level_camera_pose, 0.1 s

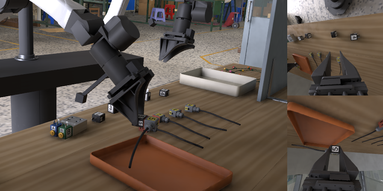R 3 319 859, 66 71 -24, 39 -5 92, 29. L 86 258 1328, -17 94 -29, 56 33 76, 28. Camera 1170, 2 29 96, 100 -7 0
R501580465566571476539495592029 L522564582483594471556533576028

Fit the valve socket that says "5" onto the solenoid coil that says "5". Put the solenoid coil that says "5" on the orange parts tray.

R504583461566571475540495591019 L522564582483594471555533576028
